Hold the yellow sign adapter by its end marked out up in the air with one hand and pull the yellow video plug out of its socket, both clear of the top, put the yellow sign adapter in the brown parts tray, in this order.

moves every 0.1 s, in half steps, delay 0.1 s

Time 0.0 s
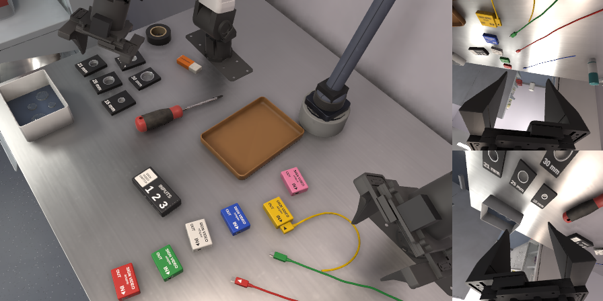C554 R445637400467590473594529482075 L550625300440579489528508404075

hold
R513498491499496498500 L498500504504500500500
R535494477495492496496 L497500509513498501493
R563486457490486492500 L494496520524496501500
R590478440486480490495 L491492530534496502496
R605480430485476488500 L488488534540496503500
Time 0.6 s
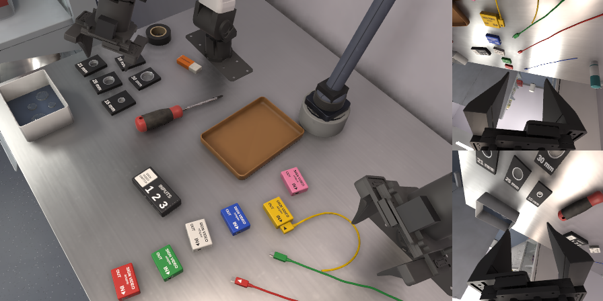C554 R449637397469590470595527485071 L550625301440580494529514405068

R613482424484474486497 L488488534543494503496
R615484421484474486500 L490490535544494502500
R616488418484474486497 L490488535544494502495
R615492416482474488500 L490488535544494502500
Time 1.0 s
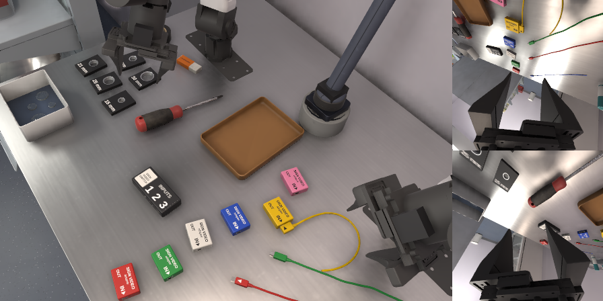C554 R468635385482589459598519498065 L548625307440579511531536412060

R615498416481474486500 L488488534544494502496
R615506416481474486500 L487488535544494502500
R614512415483472485495 L487488535544494502496
R612522416484472486500 L488488536544494502500
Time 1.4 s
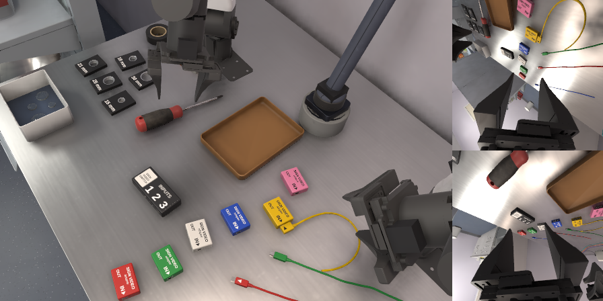C554 R487635372495586449599512511062 L547623313438573529532557425051

R610534417486472485500 L489492538546494501500
R609540418486474485500 L490494540548494500500
R607546422487474484500 L490494540548496500500
R603550427489474486500 L491492537546496501500
